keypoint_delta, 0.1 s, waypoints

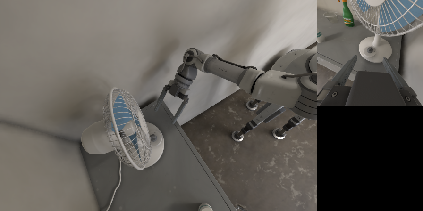R -93 627 223, -53 57 -62, -76 0 65, 80. Camera 749, -17 91 38, 98 19 0

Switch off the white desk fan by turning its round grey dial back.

R501500500499500500500500501
